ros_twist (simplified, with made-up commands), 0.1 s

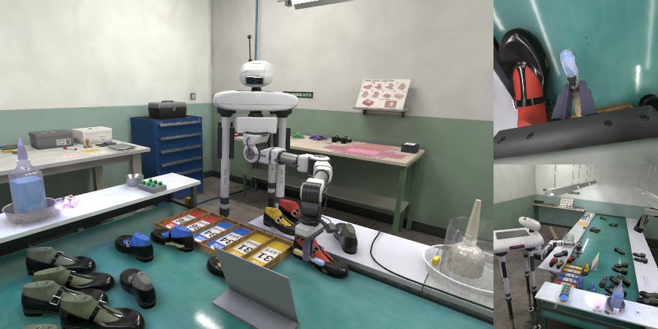R 850 113 779, 1 1 -100, 70 -71 0, 14. Base. Camera 1774 -180 1326, -97 8 -24, 8 100 2

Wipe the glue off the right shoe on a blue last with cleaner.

twist: {linear: {x: 0.000, y: 0.000, z: 0.000}, angular: {x: 0.00, y: 0.00, z: 0.00}}
gripper: {position: 0.000}
cmd_vel: {linear: {x: 0.000, y: 0.000}, angular: {z: 0.00}}
